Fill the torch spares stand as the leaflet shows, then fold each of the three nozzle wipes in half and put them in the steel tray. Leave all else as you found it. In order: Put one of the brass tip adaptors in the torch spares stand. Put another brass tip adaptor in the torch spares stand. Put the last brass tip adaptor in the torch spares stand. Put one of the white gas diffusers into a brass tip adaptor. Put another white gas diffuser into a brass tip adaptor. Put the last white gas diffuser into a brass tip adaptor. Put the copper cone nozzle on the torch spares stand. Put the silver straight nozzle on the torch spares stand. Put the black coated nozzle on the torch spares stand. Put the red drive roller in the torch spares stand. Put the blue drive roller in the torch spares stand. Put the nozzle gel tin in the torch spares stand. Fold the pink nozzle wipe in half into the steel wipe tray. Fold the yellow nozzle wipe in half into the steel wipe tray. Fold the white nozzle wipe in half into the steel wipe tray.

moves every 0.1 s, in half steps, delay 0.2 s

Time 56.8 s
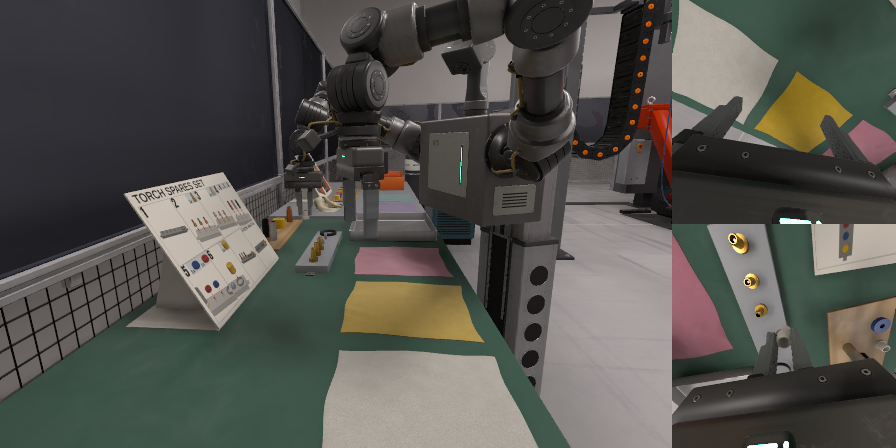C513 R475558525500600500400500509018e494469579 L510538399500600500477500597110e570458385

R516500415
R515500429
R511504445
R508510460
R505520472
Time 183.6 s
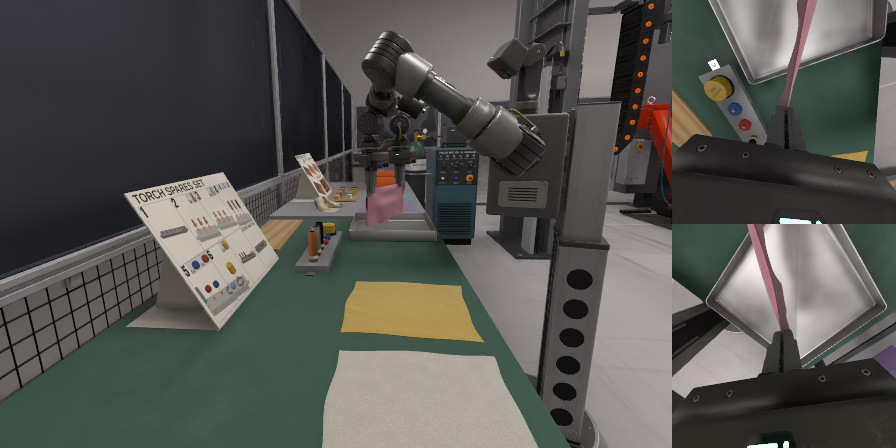C513 R557546589500600501421500562002e597458634 L528546550500600500579500438003e534456490

hold
hold
hold
hold
hold
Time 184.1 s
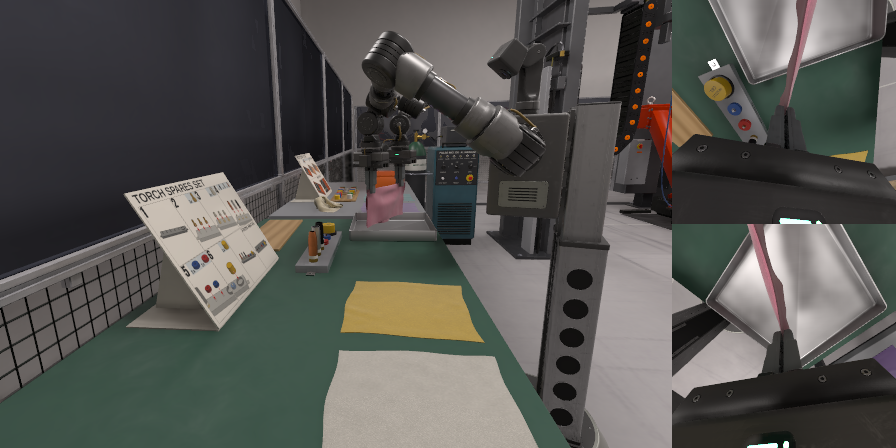C513 R557546589500600501421500562002e597458634 L528546549500600500579500438003e534456490

hold
hold
hold
hold
hold
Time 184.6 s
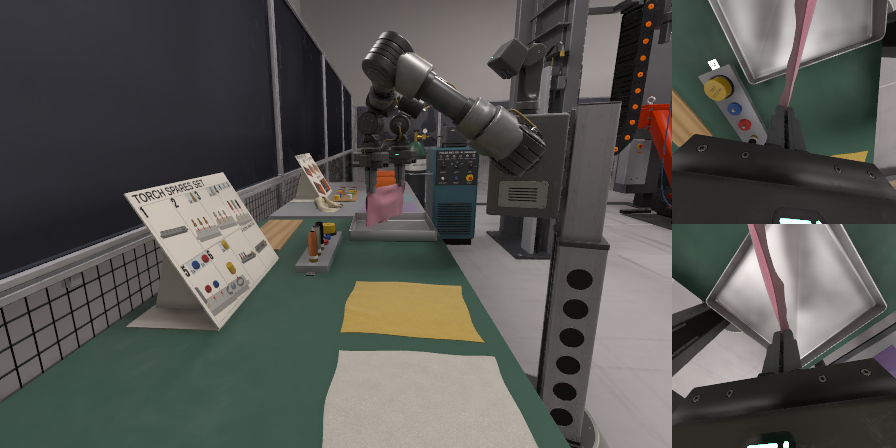C513 R557546589500600501421500562002e597458634 L528546549500600500579500438003e534456490

hold
hold
hold
hold
hold
hold
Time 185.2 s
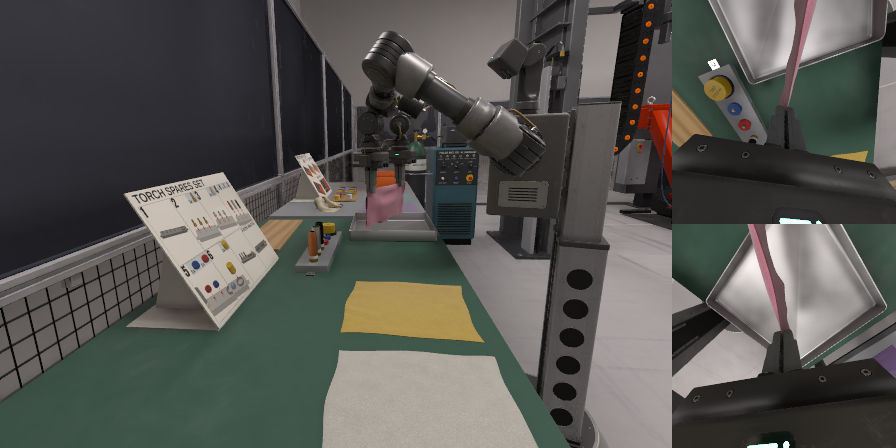C513 R557546589500600501421500562002e597458634 L528546549500600500579500438003e534456490

R494500508500494500500 L500500504500494500500
R487500521498488500500 L499500512500488500500
R478500533498484500500 L499500518500484500500
R472500541500480500500 L499500524500482500500
R464500550500478500500 L497500530500478500500
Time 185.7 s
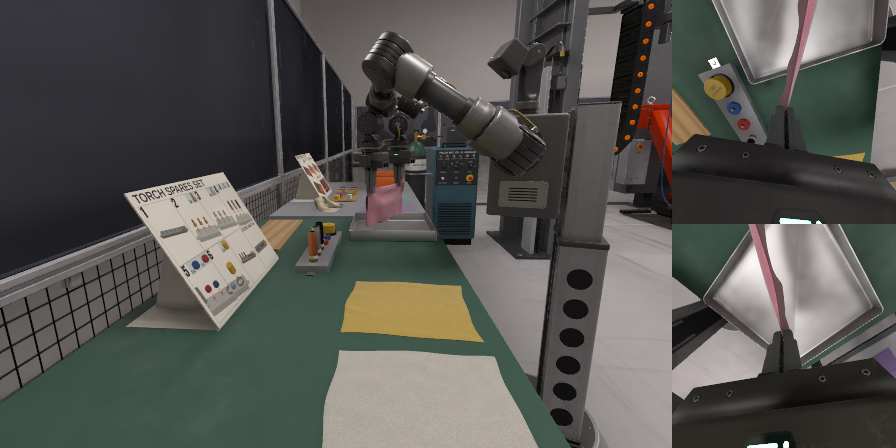C513 R557546590500600501420500559002e597459635 L528546550500600500581500441003e533457491

R461500554500476502500 L498500534500474500500
R457500556500474502500 L496500536500474500500
R457500554500474500500 L496500536500474500500
R458500548500476500500 L496500534500476502500
R460500544502478502500 L496500532500478502500
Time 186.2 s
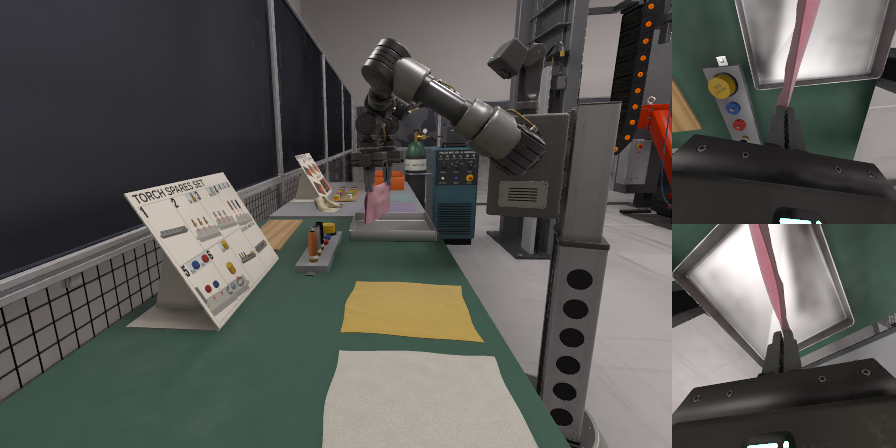C513 R547546603500600500409500540002e598460637 L527546558500600500591500460003e534458499

R464502538502480502500 L495500528502480500500
R466502536500482500500 L495502526502482500500
R465502532500484500500 L491502524500484500500
R467500528500486500500 L489502523500488500500
R469500524502488500500 L489500521500490500500
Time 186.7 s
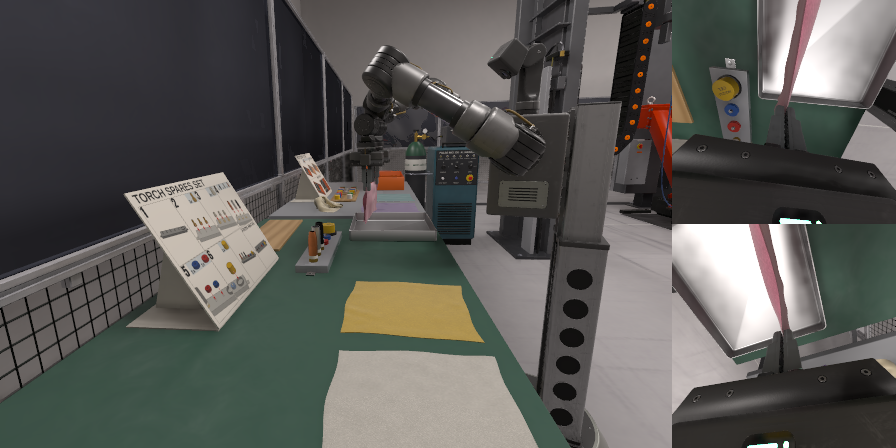C513 R536546615500600500402500522002e595461634 L526546567500600500598500478003e535461506

R471500519500492502500 L487500517500490500500
R475502513500494502500 L487502513500492500500
R477504511500496500500 L484504509
R478510507 L482508507500498502500
R482518503502498500500 L482516503
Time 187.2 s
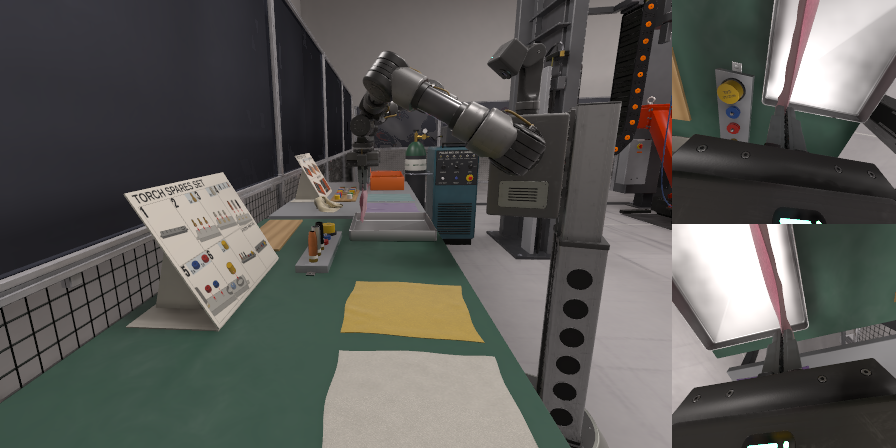C513 R528546620500600499401500512002e591464630 L522546572500600500599500488003e535463512

R486526501 L486526501e496512508
R488532503 L490532500
R492530502 L492530502
R494520502e492522508 L494522500
R498510500 L496510500
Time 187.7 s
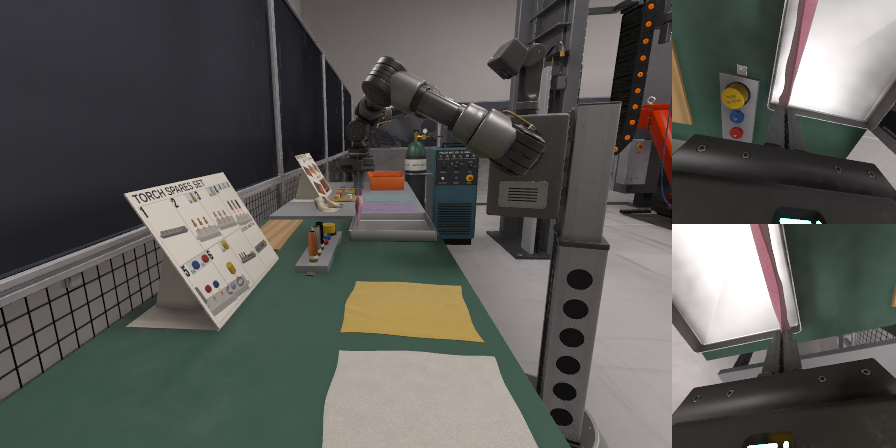C513 R524552621500600500401500511002e587469626 L518552573500600500599500489003e535466514

R500504500 L500502500
hold
hold
hold
hold
